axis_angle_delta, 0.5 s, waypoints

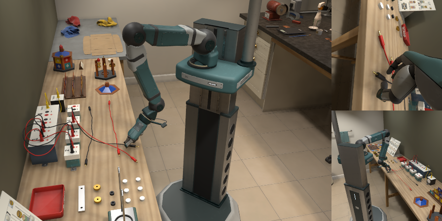R 380 -192 11, 1 -44 -90, 100 1 0, 13, tips 17 27 106, 17 67 108, 6 43 74. Base. Camera 1353 645 947, -72 -47 -50, -55 83 1

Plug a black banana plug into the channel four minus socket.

position: 0.0 0.0 -1.7; rotation: -0.73 0.01 0.69 2.2; gripper: 0.9; thumb: 0.0 0.5 0.1; index: 0.0 -0.4 0.0; middle: 0.0 0.1 -0.1
base: 0.0 0.0 0.0
